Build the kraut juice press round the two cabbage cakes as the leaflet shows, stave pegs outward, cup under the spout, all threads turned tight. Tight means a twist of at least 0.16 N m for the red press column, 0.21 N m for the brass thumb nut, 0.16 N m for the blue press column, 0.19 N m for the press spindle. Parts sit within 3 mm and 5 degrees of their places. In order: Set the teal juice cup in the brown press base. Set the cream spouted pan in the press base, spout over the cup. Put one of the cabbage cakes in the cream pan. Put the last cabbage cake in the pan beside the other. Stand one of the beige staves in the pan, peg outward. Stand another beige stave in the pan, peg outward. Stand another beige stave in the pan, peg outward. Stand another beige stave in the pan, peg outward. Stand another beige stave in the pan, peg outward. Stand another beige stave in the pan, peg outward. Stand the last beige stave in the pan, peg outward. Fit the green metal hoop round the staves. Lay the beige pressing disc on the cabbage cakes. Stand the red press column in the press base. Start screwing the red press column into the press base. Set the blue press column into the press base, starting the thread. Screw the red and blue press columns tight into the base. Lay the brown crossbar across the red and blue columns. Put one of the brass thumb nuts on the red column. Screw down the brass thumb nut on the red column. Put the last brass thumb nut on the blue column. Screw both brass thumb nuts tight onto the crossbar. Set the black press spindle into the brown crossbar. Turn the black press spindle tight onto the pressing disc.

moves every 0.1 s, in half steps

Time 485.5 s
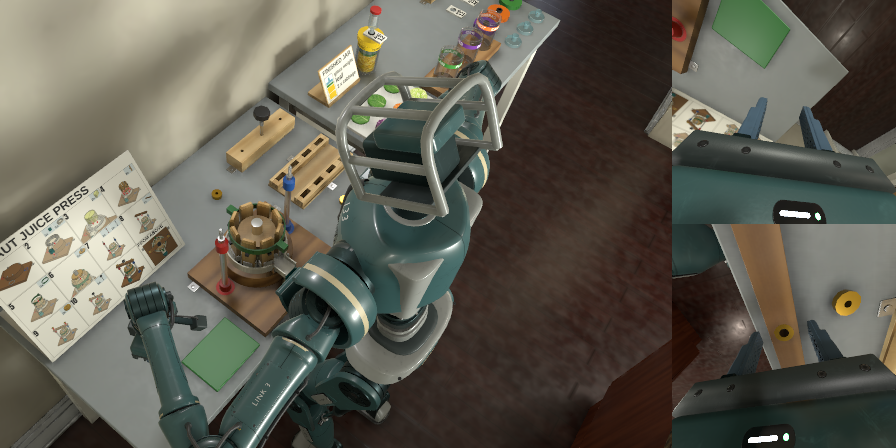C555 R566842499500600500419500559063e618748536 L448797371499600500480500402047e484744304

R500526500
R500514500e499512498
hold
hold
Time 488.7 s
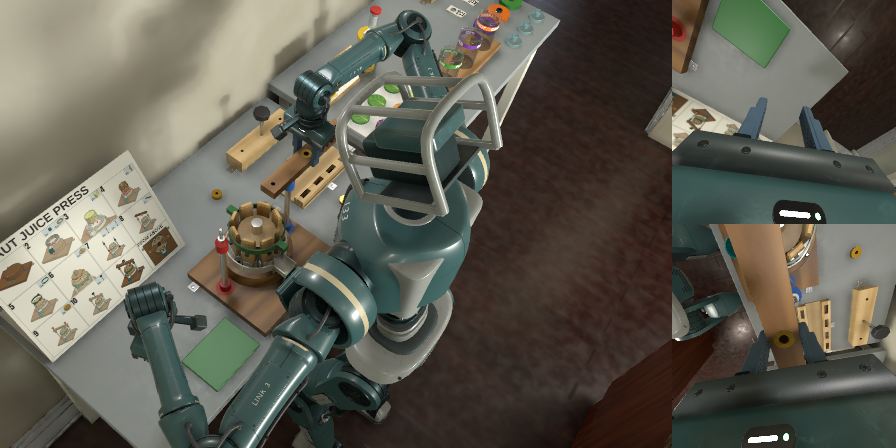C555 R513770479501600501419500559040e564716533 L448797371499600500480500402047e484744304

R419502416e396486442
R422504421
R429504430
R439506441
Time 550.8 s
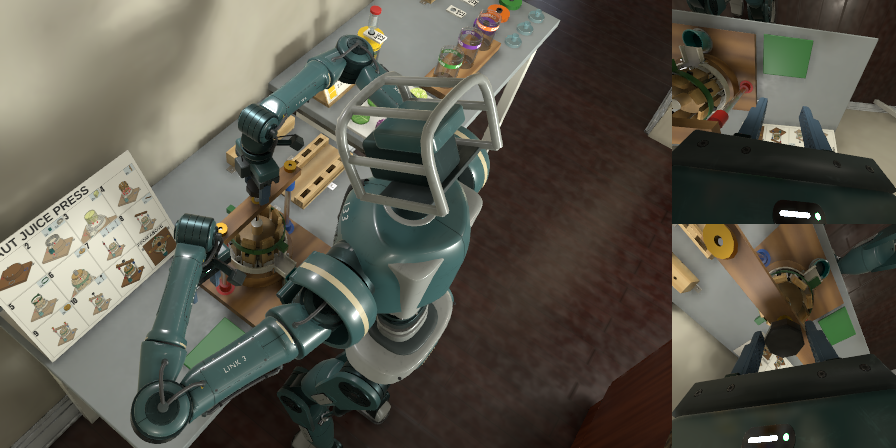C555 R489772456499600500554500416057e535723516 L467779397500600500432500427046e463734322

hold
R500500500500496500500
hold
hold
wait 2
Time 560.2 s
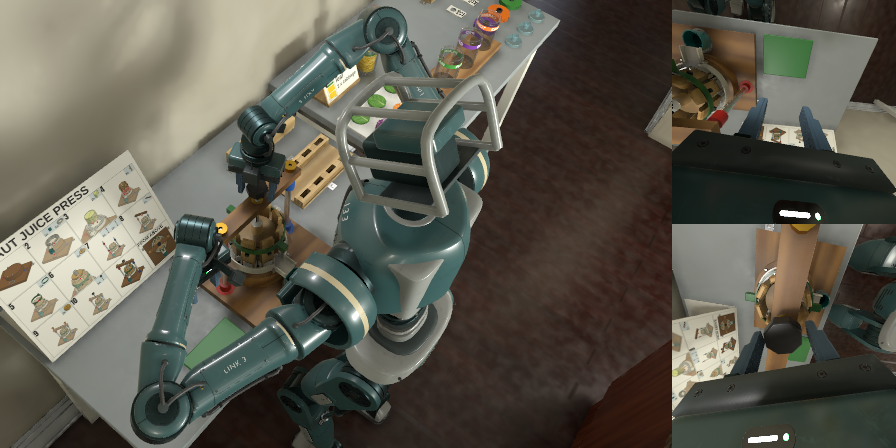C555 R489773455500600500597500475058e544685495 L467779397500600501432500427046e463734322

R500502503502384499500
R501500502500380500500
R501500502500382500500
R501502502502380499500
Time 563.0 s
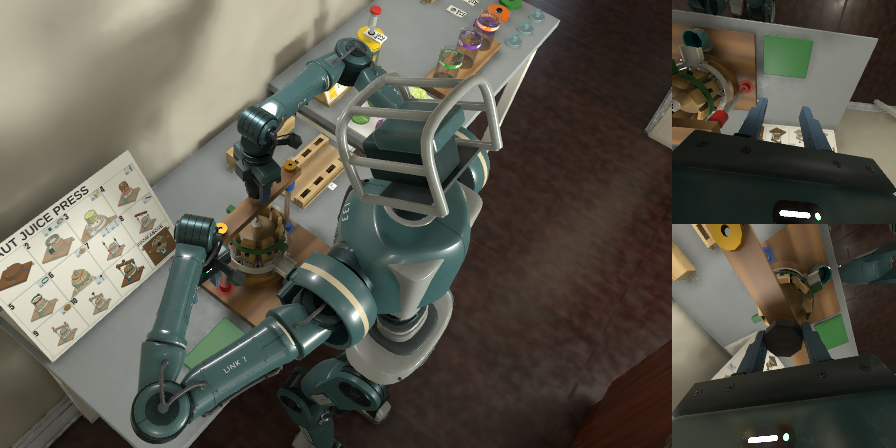C555 R489774455500600500563500423047e535724516 L467779397500600500432500427046e463734322

R500500500
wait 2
R500500500500550500500e502488499
R500500500500598500500
R500500500500618503500
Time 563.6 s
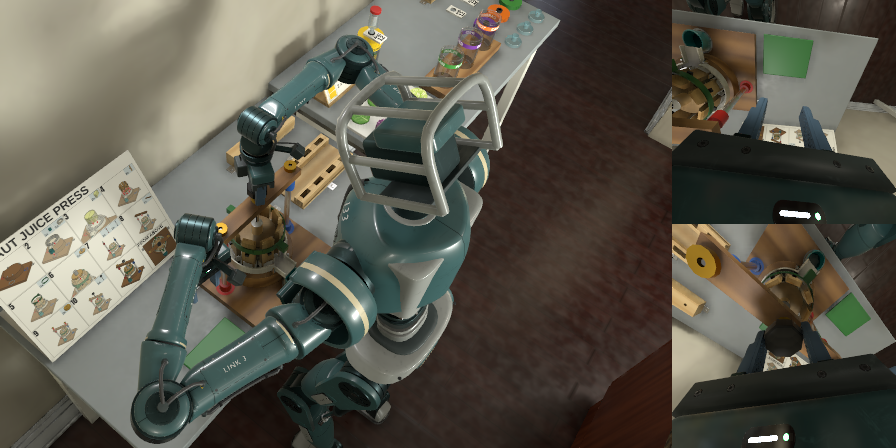C555 R489774456500600500533500406047e535722515 L467779397500600500432500427046e463734322

R500500500500620503500e506478498
R500500500498620501500
R500500500500620500500
R499500498498620501500e504476495
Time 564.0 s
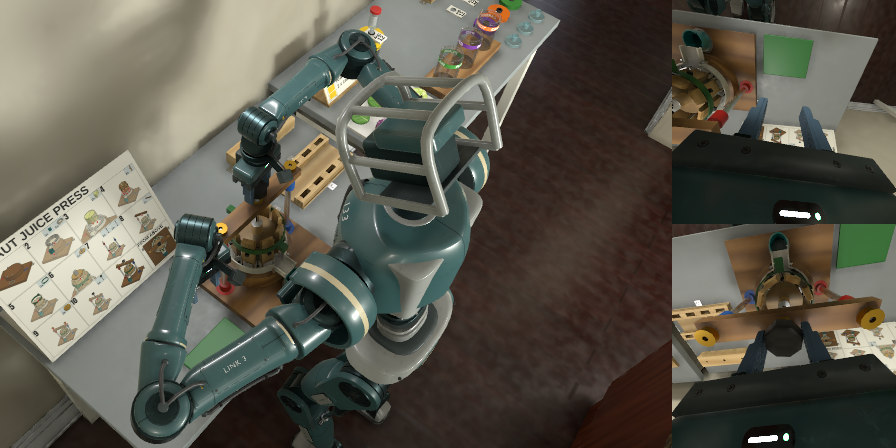C555 R489774456500600500440500420047e536718515 L467779397500600500432500427046e463734322

R499500498498620501500
R499500498500620503500
R499500498500620503500
R499500498500622503500e507472492
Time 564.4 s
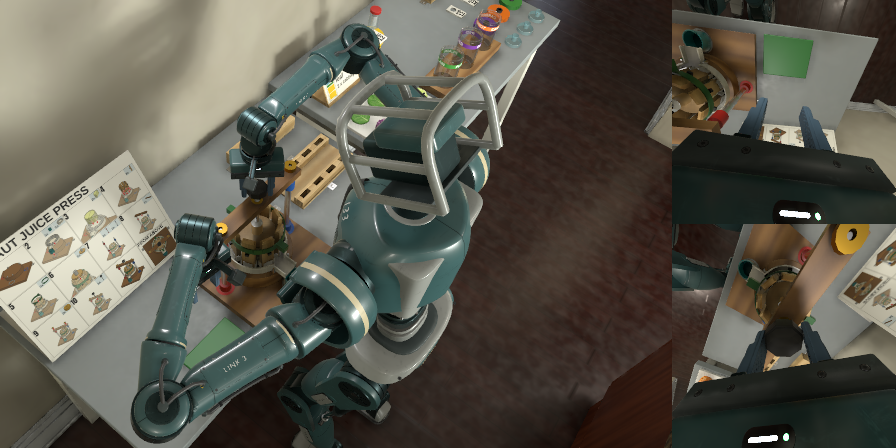C555 R489774456501600501400501495047e536714514 L467779397500600500432500427046e463734322

R499500498500620503500
R498500497500620503500
R498500497500620503500e509470488
R498500497501620504500
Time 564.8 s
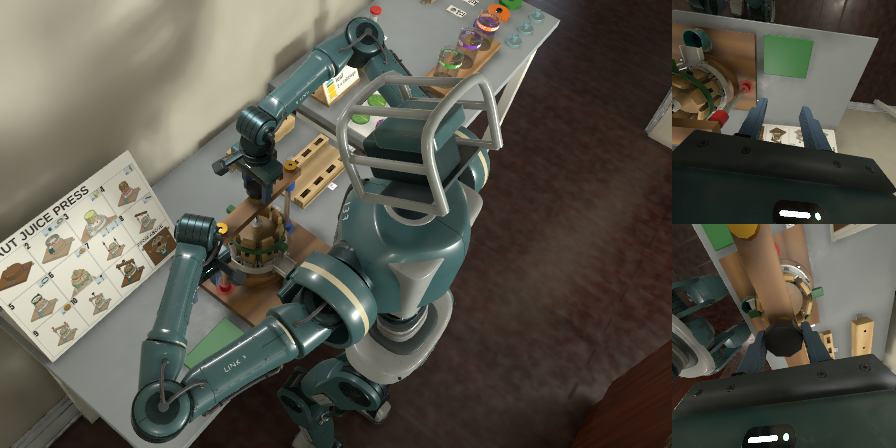C555 R489774456502600500433501574047e538708512 L467779397500600500432500427046e463734322

R498500497501620504500
R496498498502620503500
R496498498502620503500e506462478
R498498497501620502500
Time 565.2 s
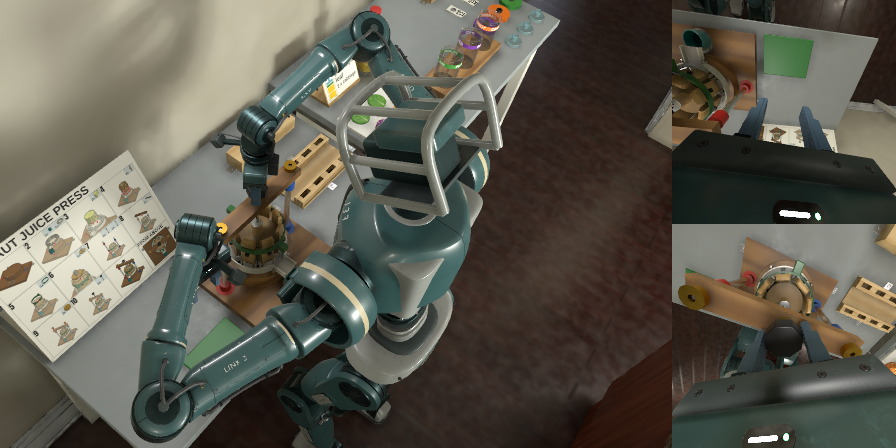C555 R489774456501600499514501599047e540702509 L467779397500600500432500427046e463734322

R498498497503620500500
R498498497503620500500
R498498497503620500500e510458466
R498498497500620500500
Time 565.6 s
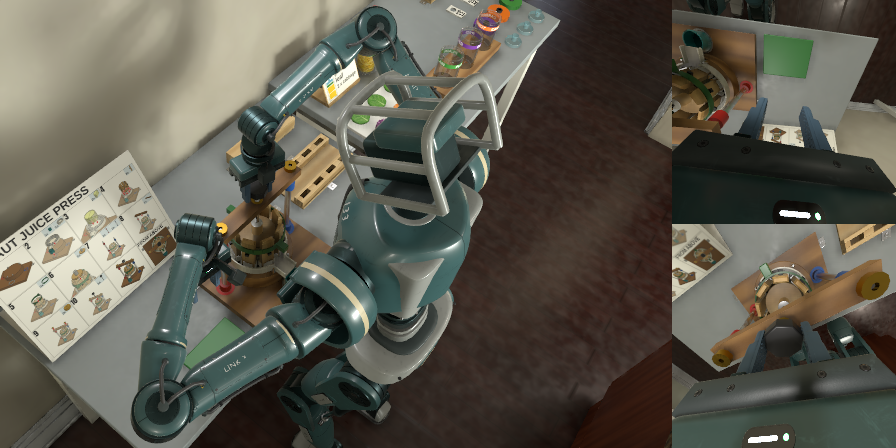C555 R489774456500600499585500553047e542694504 L467779397500600500432500427046e463734322

R498498497500620500500
R498498497500620500500
R498498497500612500511
R499498496500570500500
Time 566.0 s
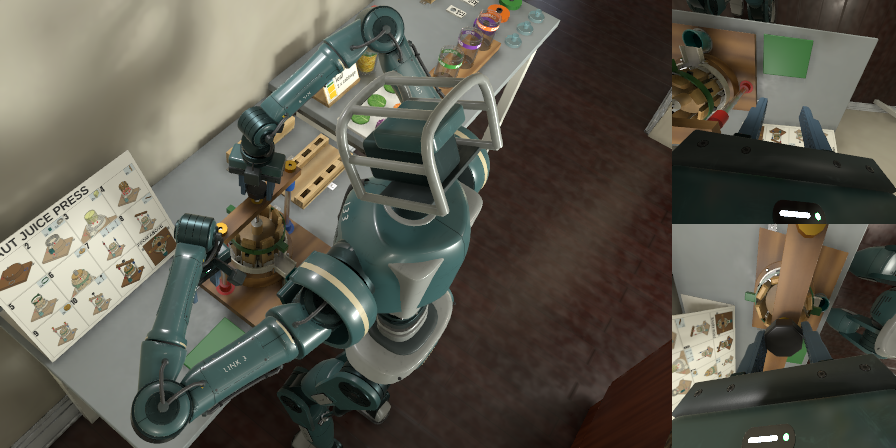C555 R489774456500600500597500474052e544687497 L467779397500600500432500427046e463734322

R499498496500518500500
R500500500500456500500
R500500503500408500500
R500500503502386499500e491530531
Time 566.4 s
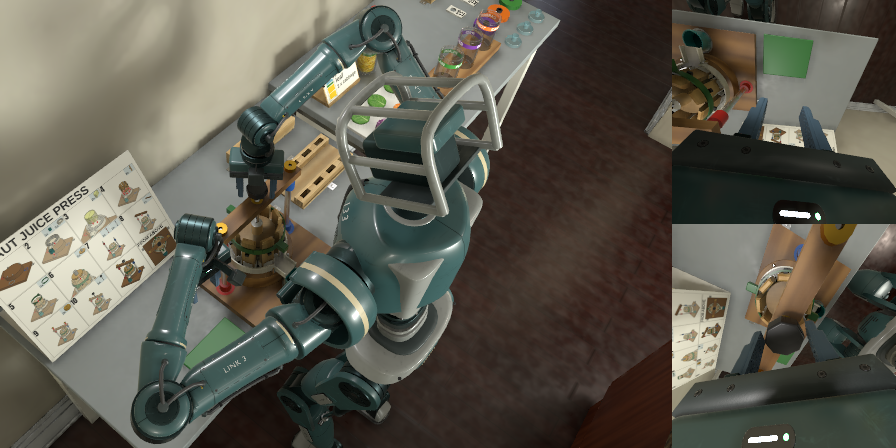C555 R489774456500600499599500514058e543689499 L467779397500600500432500427046e463734322

R501500502502384499500
R500500500502384499500
R501502502500382500500
R500502500500384500500
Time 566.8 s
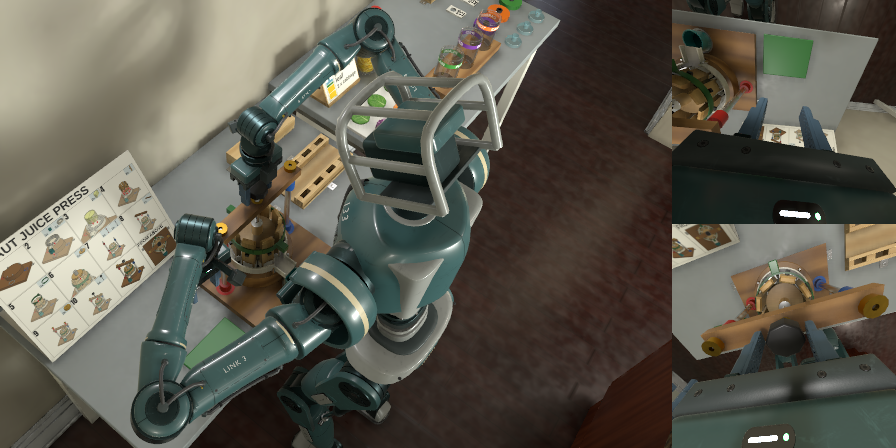C555 R489774456500600500563500577058e541696505 L467779397500600500432500427046e463734322

R500500500502384499500
R500500500502384499500
R500502500500384500500
R501502502500382500500e493528515
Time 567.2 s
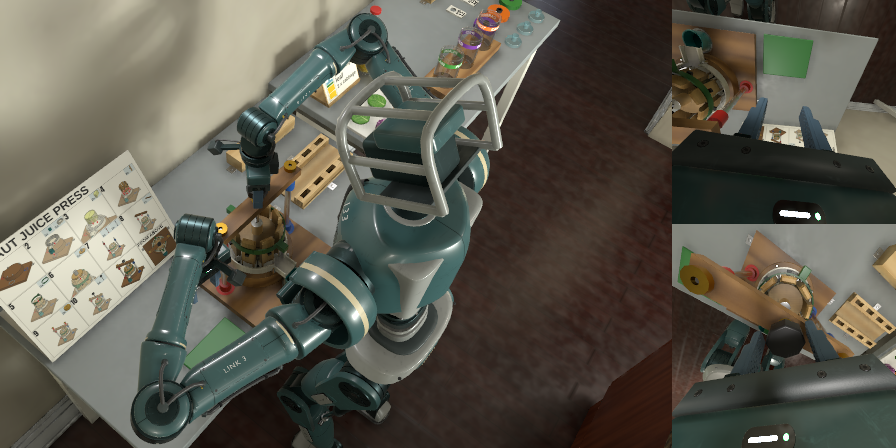C555 R489774455500600500473500596058e539703510 L467779397500600500432500427046e463734322

R501500502502382499500
R500500500502382499500
R498500501500384500500
R498500501499384498500
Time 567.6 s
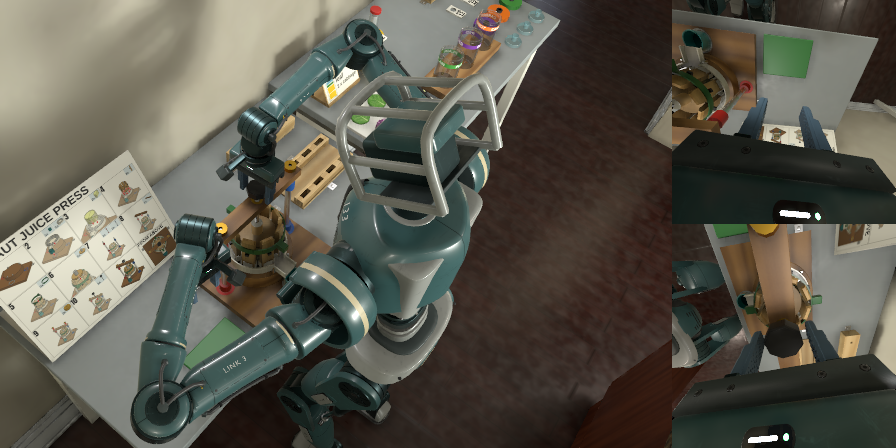C555 R489774456500600500410500543058e538709512 L467779397500600500432500427046e463734322

R500500500500382497500e495522506
R500500500502382499500
R500500500500382500500
R500502500500384500500
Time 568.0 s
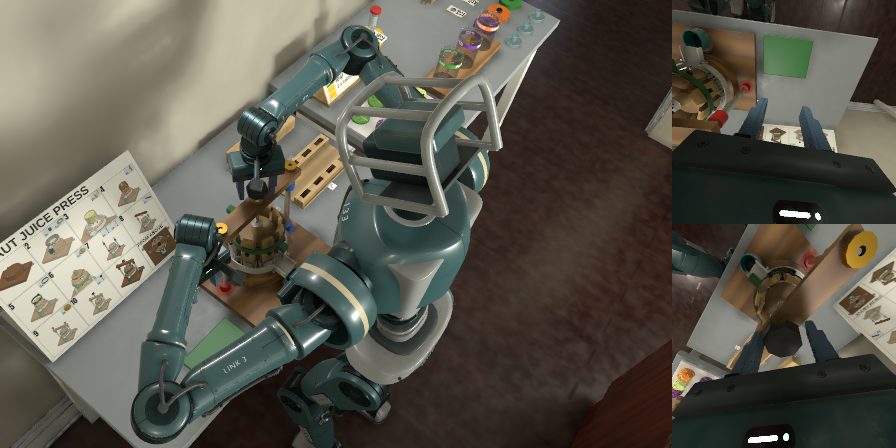C555 R489774456500600500409500459058e537715514 L467779397500600500432500427046e463734322

R500502500502384499500
R500500500502384499500e494518502
R500500500502390499477
R500500500500430500500
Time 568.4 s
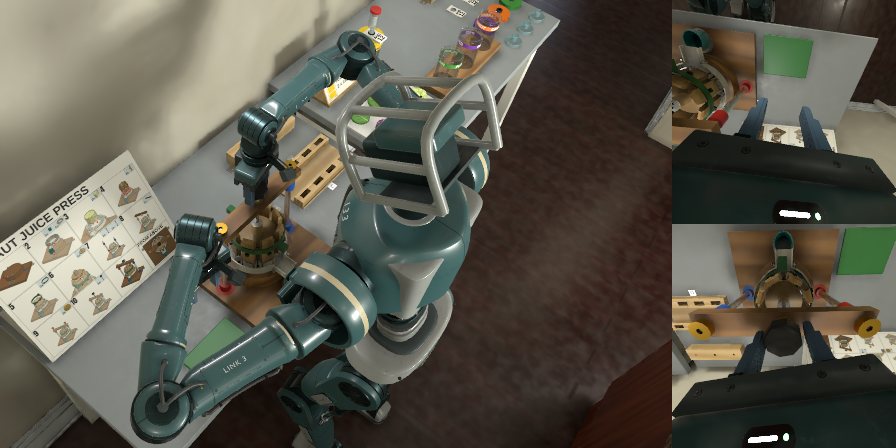C555 R489774456500600501465500406048e535719515 L467779397500600500432500427046e463734322

R500500500500484500500
R499500498500544500500
R500500500498588501500e505480496
R499500498498608501500
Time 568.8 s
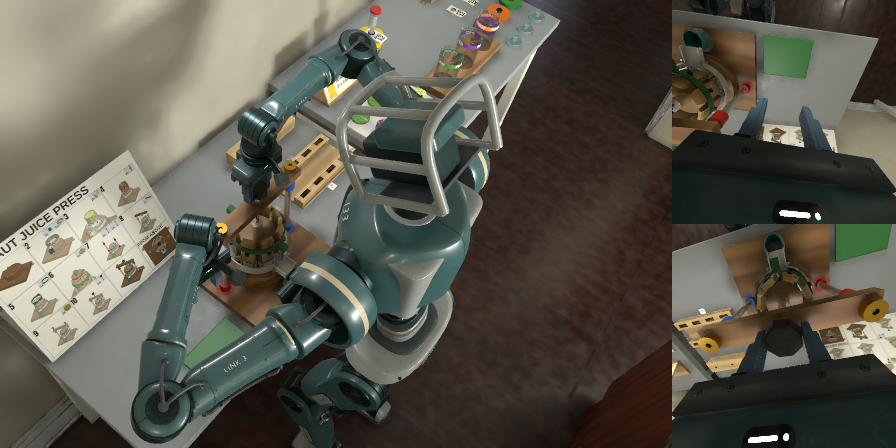C555 R489774456500600501433501426046e536718515 L467779397500600500432500427046e463734322

R499500498498612501500
R499500498498612501500
R499500498500612503500
R499500498500612503500e507472492
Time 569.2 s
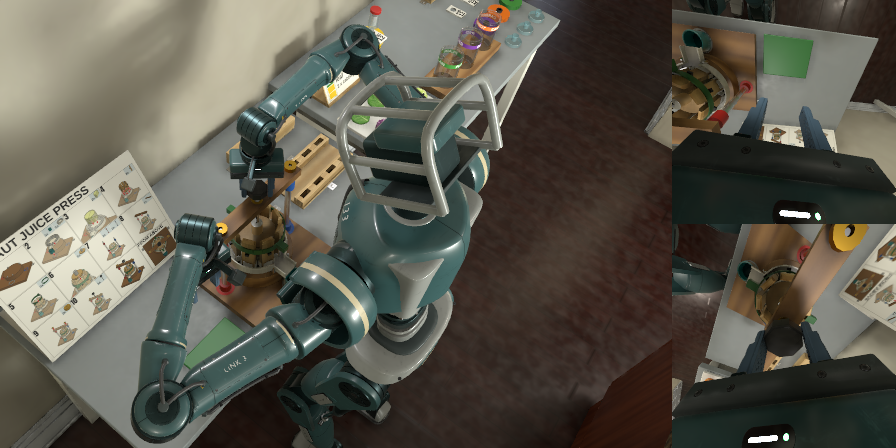C555 R489774456501600501401501488046e536714514 L467779397500600500432500427046e463734322

R498500497500612503500
R498500497500614503500
R498500497501612504500
R498500497501612504500e507470490
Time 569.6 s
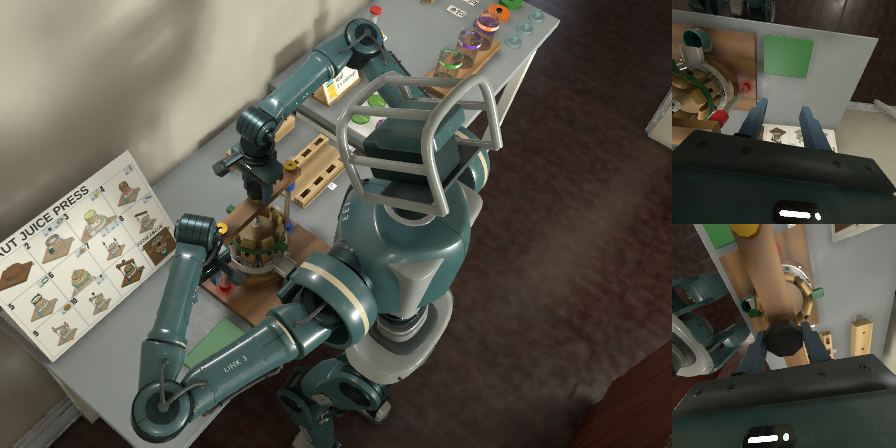C555 R489775456502600500431501572046e538709512 L467779397500600500432500427046e463734322

R496500498501612504500
R496500498502612503500
R496500498502612503500e507464480
R496500498502612503500
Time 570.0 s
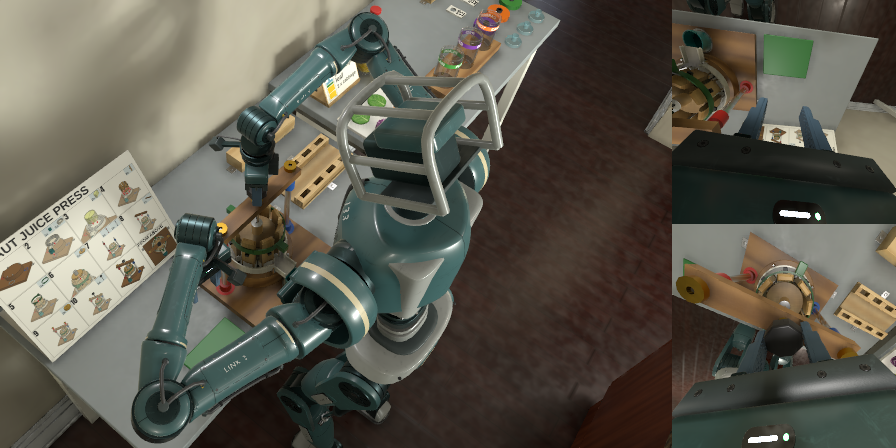C555 R489775456501600499505501600046e539703510 L467779397500600500432500427046e463734322

R496500498504612502500
R496500498503614500500
R500500497500618500500
R501500494498618501500e509462471
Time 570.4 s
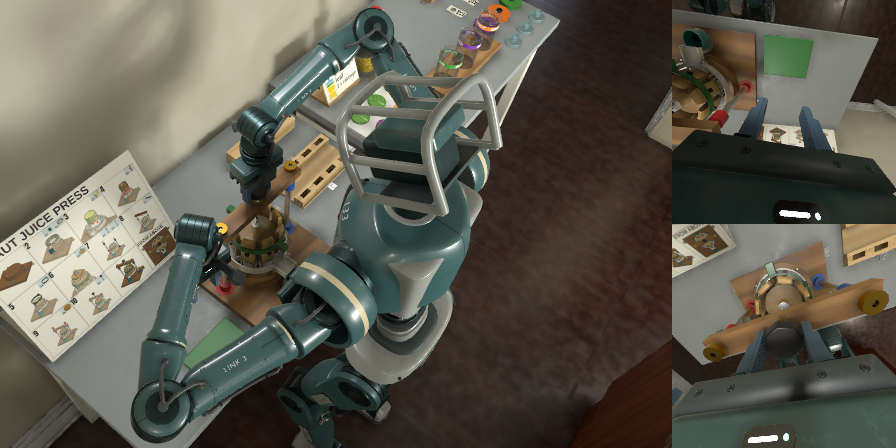C555 R489775456500600500575500566048e541696505 L467779397500600500432500427046e463734322

R501500494498610501500
R499500496498574501500
R498500497
hold
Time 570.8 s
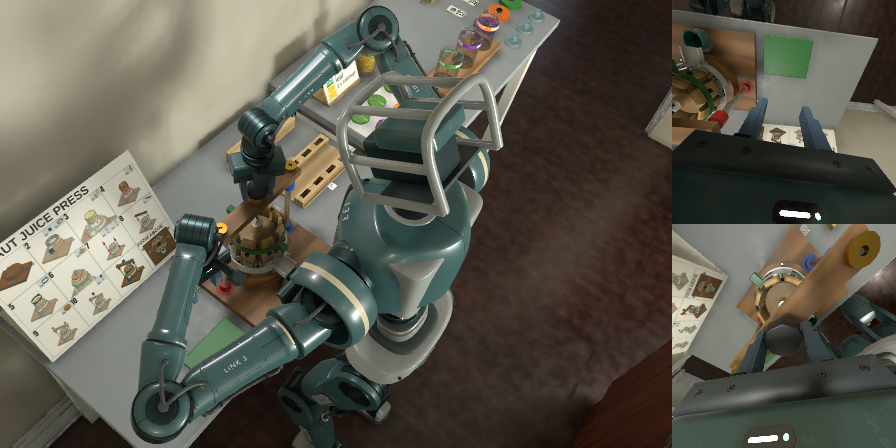C555 R489775456500600500595500531047e542691501 L467779397500600500432500427046e463734322

hold
R497500500500506500516
hold
hold
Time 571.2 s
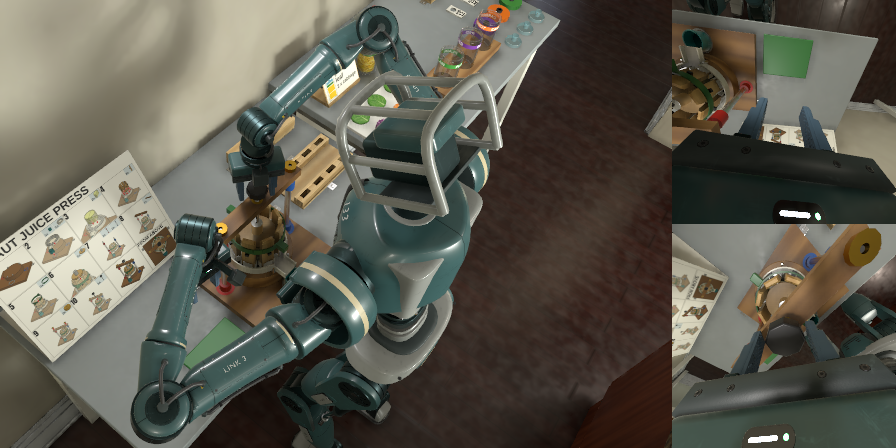C555 R489775456500600500596500530058e542691501 L467779397500600500432500427046e463734322

hold
hold
hold
R500492500
R500476500
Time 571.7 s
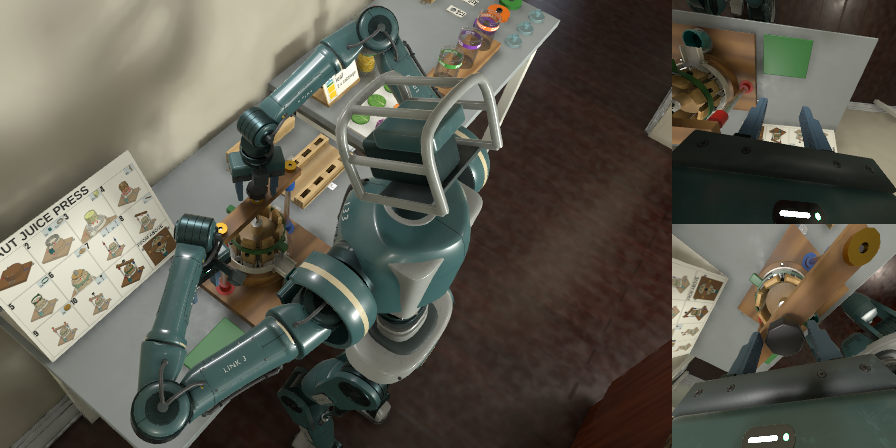C555 R489774456500600500596500529063e542691501 L467779397500600500432500427046e463734322

R508458507
R519444516
R542448534
R565468554
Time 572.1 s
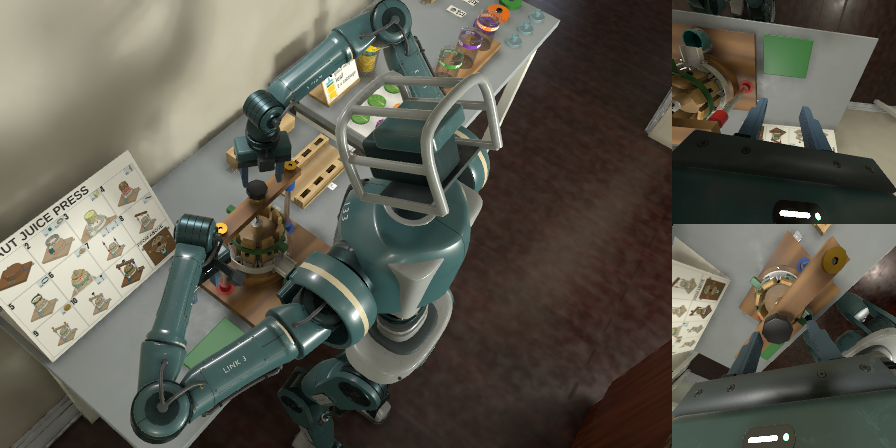C555 R491765458500600500596500529063e549687505 L467779397500600501432500427046e463734322

R581488570
R588502579
R591512580
R592518579e606520556
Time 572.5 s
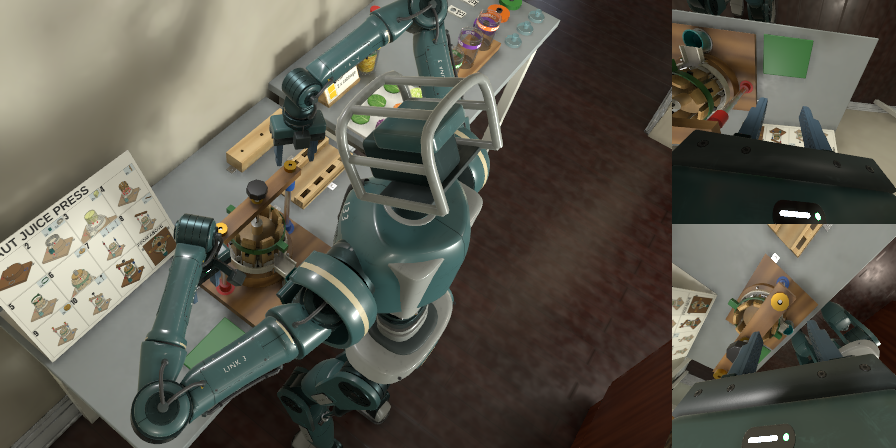C555 R511764475499600499596501529063e570688518 L467779397500600501432500427046e463734322

R591524580e608528550
R591526580
R591528580
R591528580e619590547
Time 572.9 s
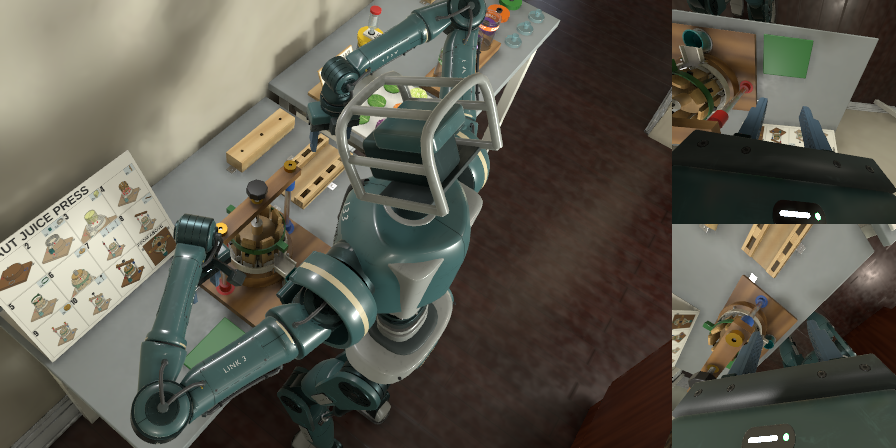C555 R530768491499600499596501529063e594697529 L467779397500600501432500427046e463734322

R590528578e617618541
R587528575e615622522
R572522561e594600503
R549516543e558568495
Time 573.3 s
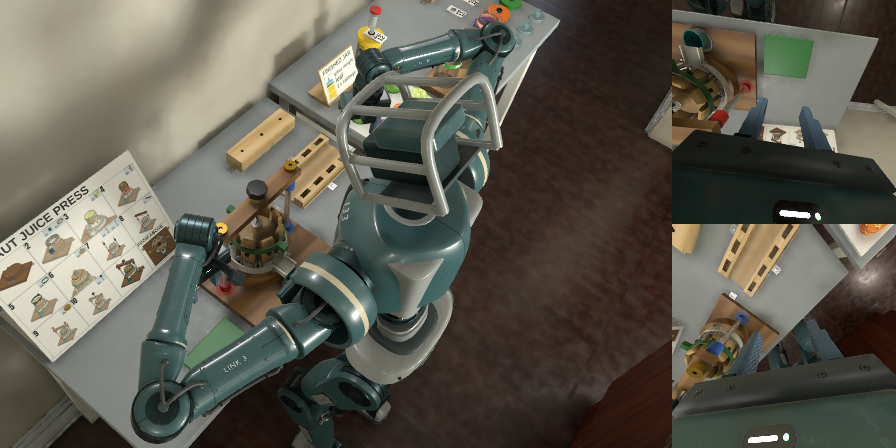C555 R547774506499600499596501529063e618721534 L467779397500600501432500427046e463734322

R526508525e529540496
hold
hold
R500500500
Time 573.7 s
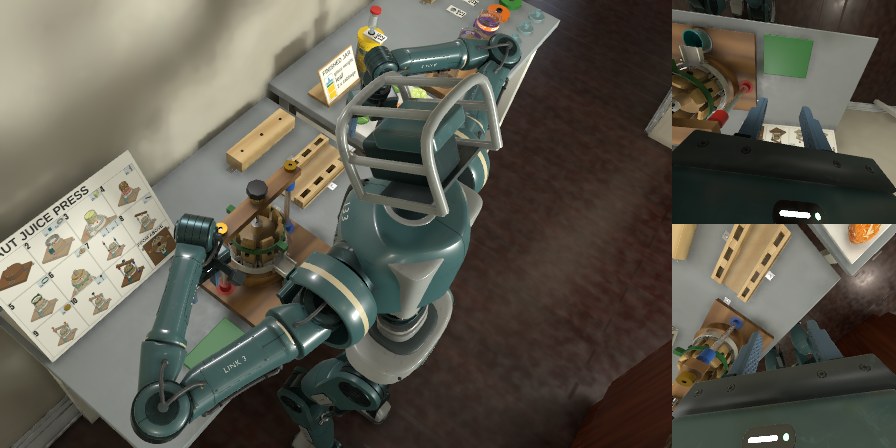C555 R550775509499600500596501529063e622726533 L467779397500600500432500427046e463734322

hold
hold
hold
hold
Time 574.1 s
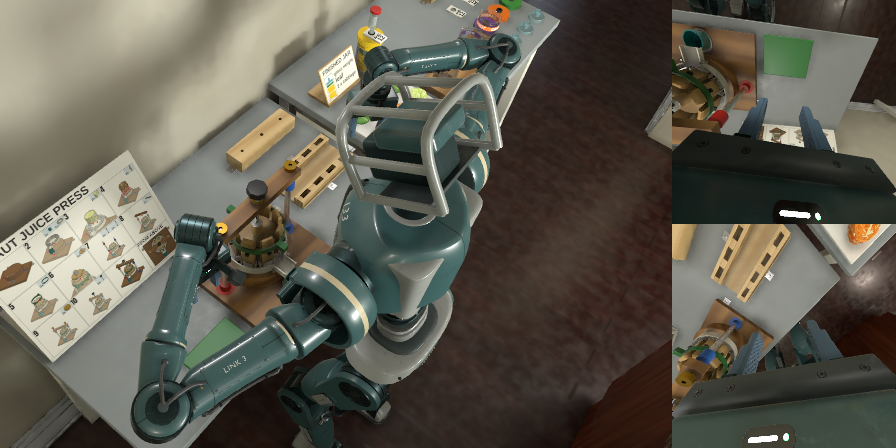C555 R551775509500600500596500529063e622726533 L467779397500600500432500427046e463734322

hold
hold
hold
hold
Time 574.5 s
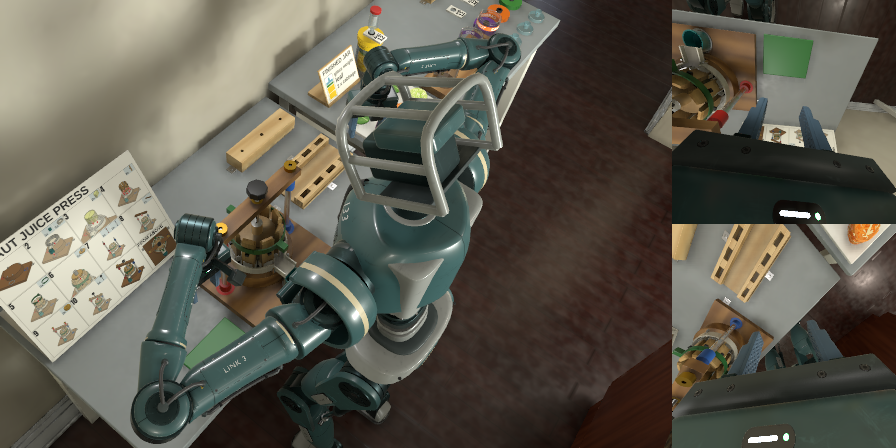C555 R551775509500600500596500529063e622726533 L467779397500600500432500427046e463734322

done
